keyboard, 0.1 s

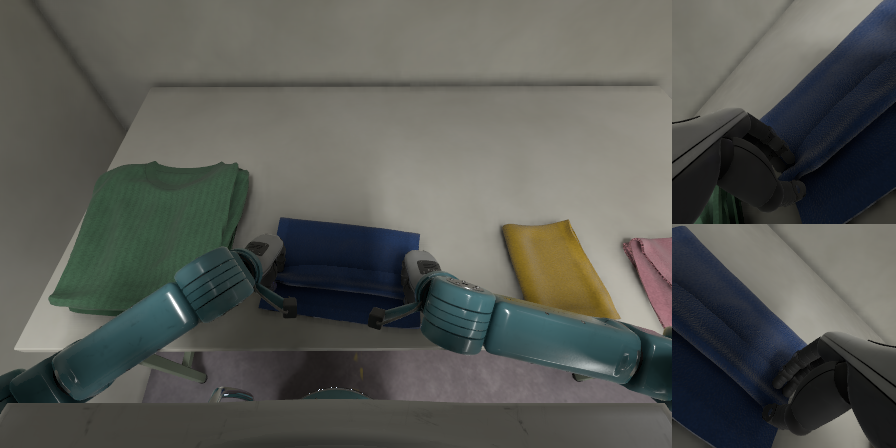R 132 545 206, -1 100 -2, 13 2 99, 21, tips 15 29 124, 21 65 125, 4 65 125. L -115 544 236, -1 100 -3, -13 -3 -99, 22, tips 15 -28 124, 21 -66 125, 4 -66 125. Base. Head 0 57. Camera 1376, 0 84 54, 100 0 0

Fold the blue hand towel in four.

R> r3 z6 L> r2 z5
